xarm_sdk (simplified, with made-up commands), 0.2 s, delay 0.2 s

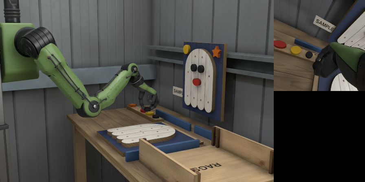R 598 -272 93, 2 9 -100, 86 -52 -3, 27, tips 15 26 124, 24 67 125, 6 68 125, -10 43 56. Base. Camera -589 -1372 486, 70 69 -19, 70 -71 0
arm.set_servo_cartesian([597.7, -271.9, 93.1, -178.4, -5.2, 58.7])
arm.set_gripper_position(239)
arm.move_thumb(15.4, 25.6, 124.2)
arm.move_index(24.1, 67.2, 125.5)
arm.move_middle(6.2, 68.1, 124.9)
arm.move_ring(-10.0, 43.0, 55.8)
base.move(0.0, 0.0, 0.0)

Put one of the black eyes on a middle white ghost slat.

arm.set_servo_cartesian([535.9, -341.8, 90.4, -178.5, -3.9, 41.3])
arm.set_gripper_position(110)
arm.move_thumb(17.1, 43.4, 119.5)
arm.move_index(22.7, 57.9, 123.2)
arm.move_middle(6.0, 59.6, 122.0)
arm.move_ring(-10.0, 43.0, 55.7)
